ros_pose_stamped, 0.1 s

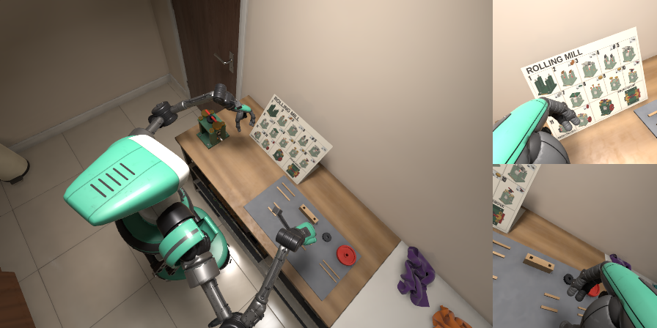R 373 -427 253, 0 0 -100, 97 -26 0, 35, tips 15 22 124, 24 71 126, 7 72 125, -10 40 66, -21 39 60. L 529 93 280, -13 -39 -91, -99 4 12, 60, tips 15 -9 125, 24 -85 126, 6 -84 126, -10 -40 66, -21 -39 59. Base. Camera 45 -388 1187, 35 31 -88, 77 -64 7
right_pose: {position: {x: 0.3730, y: -0.4270, z: 0.2534}, orientation: {x: 0.794, y: 0.608, z: -0.001, w: 0.002}}
right_gripper: {position: 0.0348}
right_thumb: {thumb_x: 0.0147, thumb_y: 0.0220, thumb_z: 0.1243}
right_index: {index_x: 0.0238, index_y: 0.0715, index_z: 0.1259}
right_middle: {middle_x: 0.0065, middle_y: 0.0720, middle_z: 0.1254}
right_ring: {ring_x: -0.0098, ring_y: 0.0399, ring_z: 0.0658}
right_little: {little_x: -0.0215, little_y: 0.0390, little_z: 0.0596}
left_pose: {position: {x: 0.5287, y: 0.0925, z: 0.2803}, orientation: {x: 0.685, y: -0.698, z: 0.096, w: 0.188}}
left_gripper: {position: 0.0602}
left_thumb: {thumb_x: 0.0153, thumb_y: -0.0091, thumb_z: 0.1246}
left_index: {index_x: 0.0237, index_y: -0.0845, index_z: 0.1258}
left_middle: {middle_x: 0.0062, middle_y: -0.0841, middle_z: 0.1258}
left_ring: {ring_x: -0.0099, ring_y: -0.0402, ring_z: 0.0659}
left_little: {little_x: -0.0210, little_y: -0.0390, little_z: 0.0592}
base: {forward: 0.0000, left: 0.0000, turn_left: 0.000}

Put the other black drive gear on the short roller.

right_pose: {position: {x: 0.3728, y: -0.4269, z: 0.2535}, orientation: {x: 0.794, y: 0.608, z: 0.000, w: 0.002}}
right_gripper: {position: 0.0346}
right_thumb: {thumb_x: 0.0149, thumb_y: 0.0220, thumb_z: 0.1243}
right_middle: {middle_x: 0.0066, middle_y: 0.0721, middle_z: 0.1253}
right_ring: {ring_x: -0.0098, ring_y: 0.0398, ring_z: 0.0658}
right_little: {little_x: -0.0213, little_y: 0.0390, little_z: 0.0597}
left_pose: {position: {x: 0.5380, y: 0.0324, z: 0.2799}, orientation: {x: 0.678, y: -0.724, z: 0.055, w: 0.118}}
left_gripper: {position: 0.0604}
left_thumb: {thumb_x: 0.0149, thumb_y: -0.0094, thumb_z: 0.1246}
left_index: {index_x: 0.0237, index_y: -0.0847, index_z: 0.1258}
left_middle: {middle_x: 0.0061, middle_y: -0.0840, middle_z: 0.1257}
left_ring: {ring_x: -0.0099, ring_y: -0.0401, ring_z: 0.0659}
left_little: {little_x: -0.0214, little_y: -0.0389, little_z: 0.0587}
base: {forward: 0.0000, left: 0.0001, turn_left: 0.000}
